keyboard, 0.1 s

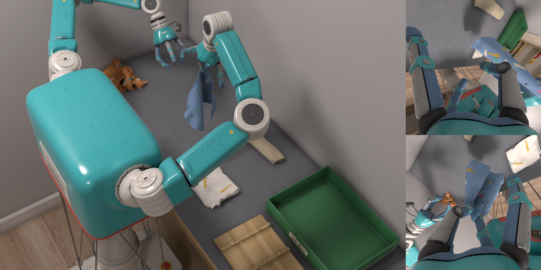R 27 1076 1199, -15 96 23, -72 5 -70, 0, tips 0 -5 124, 76 0 122, 0 5 128, -85 0 118. L -78 1196 1364, 37 75 -55, 93 -24 29, 36, tips 0 24 123, 95 0 110, 0 -24 123, -96 0 108. Base. Camera 1484, 1 76 65, 100 -2 0

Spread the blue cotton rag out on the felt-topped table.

R> d1 s1 i1 q4 l1 L> d1 f1 s1
